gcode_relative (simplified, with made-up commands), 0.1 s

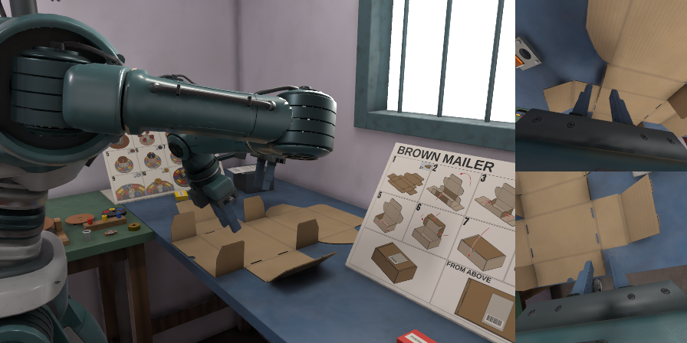R 358 -21 118, 41 7 -91, 15 -99 0, 30. L 577 250 103, -27 -4 -96, 15 -99 0, 33. Base. Camera 29 -802 451, 44 86 -25, 89 -46 -2

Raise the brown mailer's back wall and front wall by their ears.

T1 G91 G1 X-10.1 Y-0.2 Z-7.5 A0.6 B-1.9 C0.0 S29.5
